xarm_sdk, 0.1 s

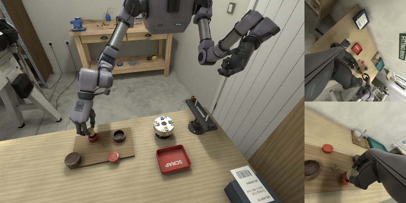R 544 -527 83, 2 1 -100, 86 -50 1, 21, tips 16 31 123, 22 68 126, 5 66 125, -12 43 56, -28 40 51. L 591 18 352, 0 -100 0, -39 0 92, 37, tips 15 -21 125, 23 -72 126, 5 -73 125, -11 -40 66, -27 -38 59. Base. Camera 1016 -390 600, -73 22 -65, 28 96 2
right.set_servo_cartesian([543.9, -526.7, 83.1, 179.4, -0.9, 59.9])
right.set_gripper_position(188)
right.move_thumb(16.3, 30.9, 123.1)
right.move_index(22.3, 67.9, 125.7)
right.move_middle(5.0, 66.3, 125.0)
right.move_ring(-11.8, 43.0, 55.9)
right.move_little(-27.7, 40.2, 51.0)
left.set_servo_cartesian([591.5, 17.5, 351.9, 89.9, -23.1, 0.3])
left.set_gripper_position(324)
left.move_thumb(15.4, -21.0, 124.5)
left.move_index(22.8, -72.5, 125.6)
left.move_middle(5.0, -72.7, 125.2)
left.move_ring(-11.3, -40.1, 65.7)
left.move_little(-27.1, -37.8, 59.4)
base.move(0.0, 0.0, 0.0)

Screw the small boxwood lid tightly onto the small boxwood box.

right.set_servo_cartesian([541.2, -526.1, 70.1, 177.9, -2.0, 59.9])
right.set_gripper_position(54)
right.move_thumb(20.3, 57.9, 112.1)
right.move_index(21.4, 51.2, 120.8)
right.move_middle(5.0, 53.5, 119.9)
right.move_ring(-11.7, 43.1, 56.0)
right.move_little(-27.6, 40.3, 51.0)
left.set_gripper_position(326)
left.move_thumb(15.4, -21.1, 124.5)
left.move_index(22.4, -73.2, 125.6)
left.move_middle(5.0, -73.5, 125.3)
left.move_ring(-11.6, -40.6, 65.1)
left.move_little(-27.3, -37.7, 59.4)
base.move(0.1, -0.2, 0.0)
